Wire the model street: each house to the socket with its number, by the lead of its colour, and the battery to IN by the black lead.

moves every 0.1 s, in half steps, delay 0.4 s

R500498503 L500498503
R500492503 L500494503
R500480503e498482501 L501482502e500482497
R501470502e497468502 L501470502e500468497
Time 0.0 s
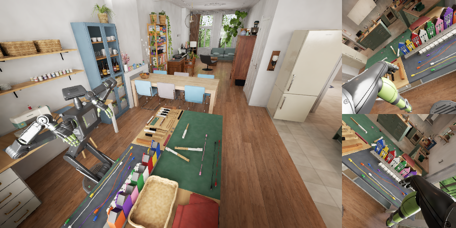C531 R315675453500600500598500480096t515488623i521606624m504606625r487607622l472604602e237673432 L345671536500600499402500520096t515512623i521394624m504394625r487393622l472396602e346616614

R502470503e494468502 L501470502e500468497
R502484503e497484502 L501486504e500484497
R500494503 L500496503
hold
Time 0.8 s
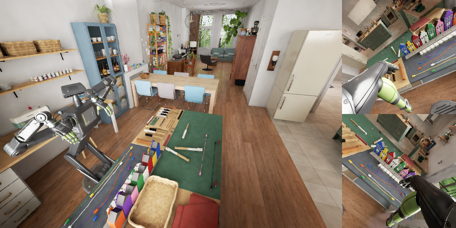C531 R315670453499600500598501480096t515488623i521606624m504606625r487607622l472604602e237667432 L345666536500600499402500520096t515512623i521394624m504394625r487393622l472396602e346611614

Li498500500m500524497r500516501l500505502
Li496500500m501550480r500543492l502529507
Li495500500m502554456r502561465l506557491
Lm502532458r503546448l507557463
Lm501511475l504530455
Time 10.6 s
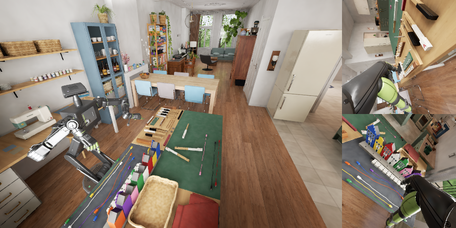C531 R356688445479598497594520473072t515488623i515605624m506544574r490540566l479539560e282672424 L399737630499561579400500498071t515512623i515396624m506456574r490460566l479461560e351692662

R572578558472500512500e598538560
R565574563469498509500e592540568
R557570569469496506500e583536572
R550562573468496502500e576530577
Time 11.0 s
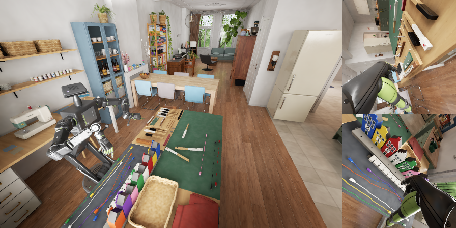C531 R375705452467593485591527468072t515488623i515605624m506544574r490540566l479539560e306677431 L399737630499561579400500498071t515512623i515396624m506456574r490460566l479461560e351692663

R541554575467494500500e565534579
R536546574469492499500e556534581
R530538573472492497500
R524530573472492494500
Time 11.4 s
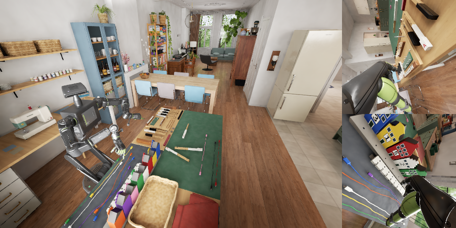C531 R389722464460585465589527463072t515488623i515605624m506544574r490540566l479539560e326685446 L399737630499561579400500498071t515512623i515396624m506456574r490460566l479461560e351692663

R519524569477492493500
R516518562478492492500e525518564
R511512555481492492500e519520559
R508508549484492492500e514514550
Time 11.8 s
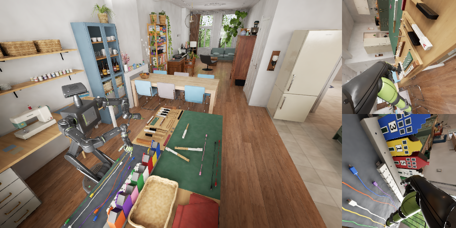C531 R398732480462575445591518462072t515488623i515605624m506544574r490540566l479539560e338691463 L399737630499562579400500498071t515512623i515396624m506456574r490460566l479461560e351692663

R505506539488494494500e509510541
R502504529491496495500e506510531
R501500520493496495500
R499498511
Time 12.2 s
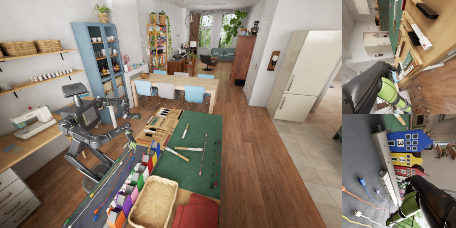C531 R402736493470566431594507466072t515488623i515605624m506544574r490540566l479539560e344695477 L399737630499562579400500498071t515512623i515396624m506456574r490460566l479461560e351692663

hold
hold
hold
hold
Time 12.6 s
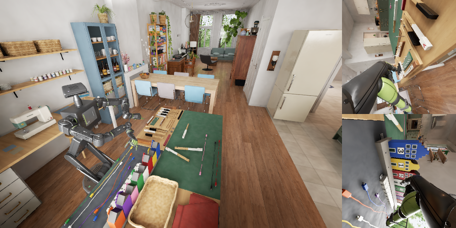C531 R403737500475561425595500469072t515488623i515605624m506544574r490540566l479539560e345697484 L399737630499562579400500498071t515512623i515396624m506456574r490460566l479461560e351692663

hold
R495496497
hold
hold
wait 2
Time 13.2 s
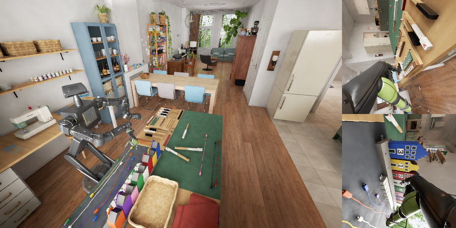C531 R403737501476561425595500470072t515488623i515605624m506544574r490540566l479539560e345697485 L399737630499562579400500498071t515512623i515396624m506456574r490460566l479461560e351692663

hold
B500497499
B501490496
B503479492
B504468488
B505458484
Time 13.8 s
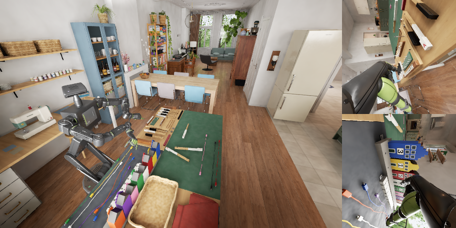C531 R403737501476561425595500469072t515488623i515605624m506544574r490540566l479539560e345697484 L399737630499562579400500498071t515512623i515396624m506456574r490460566l479461560e351692663

B506450481
B507443478
B507438476
B507435475
